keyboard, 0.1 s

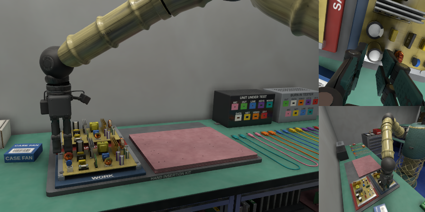R -270 285 701, 0 100 0, 35 0 -94, 27. Camera 359, 1 23 97, 100 -3 0

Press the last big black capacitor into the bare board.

> z9
